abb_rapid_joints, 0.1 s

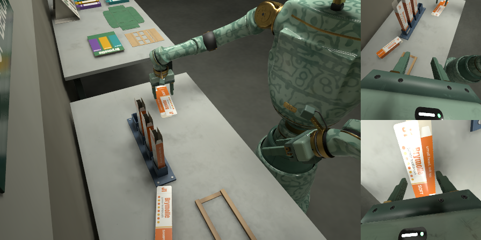R joints 27 52 -12 84 95 -121 152, 443 -496 44, -2 0 -100, 95 -32 -2, 75. L joints 85 57 -71 102 134 -70 -38, 514 160 288, 15 -74 -66, -98 -1 -21, 55. Torso joints 333. Base. Camera 1003 388 847, -44 -58 -68, -79 61 -2
T_ROB_R: MoveAbsJ [27.0,52.2,-12.1,83.6,94.7,-120.6,152.4], vmax, fine, tool0;
T_ROB_R: g_MoveTo 74.5;
T_ROB_L: MoveAbsJ [84.9,56.9,-71.4,101.9,134.3,-70.5,-37.5], vmax, fine, tool0;
T_ROB_L: g_MoveTo 55.2;
Set_torso [333.3];
Set_base [0.0,0.0,0.0];

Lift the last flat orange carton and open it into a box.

T_ROB_R: MoveAbsJ [27.2,52.3,-12.2,83.6,94.9,-120.8,152.7], vmax, fine, tool0;
T_ROB_R: g_MoveTo 85.5;
T_ROB_L: MoveAbsJ [84.9,56.9,-71.4,101.9,134.3,-70.5,-37.6], vmax, fine, tool0;
Set_base [0.1,0.0,0.0];
